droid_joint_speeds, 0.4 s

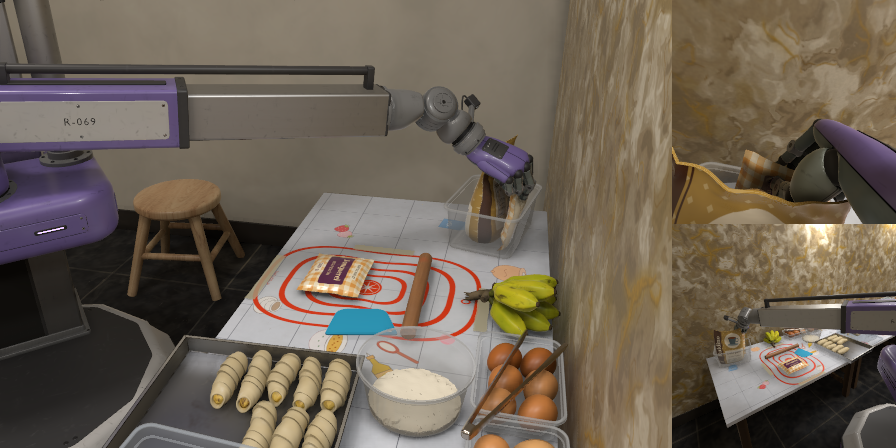R joints -76 85 315 -34 -44 82, 331 910 119, -4 46 -89, 94 31 12, 3, tips 14 36 122, 23 53 121, 7 54 124, -8 29 66, -17 31 58. Torso joints 269. Camera 1119 85 589, -79 43 -44, 49 87 -3

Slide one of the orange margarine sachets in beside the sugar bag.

[0.00, 0.00, 0.000, 0.00, 0.00, 0.00, 0.59, 0.000, -0.040, 0.002, 0.000, 0.034, 0.003, -0.002, 0.038, 0.000, -0.002, 0.006, 0.020, -0.005, 0.004, 0.021, 0.000]
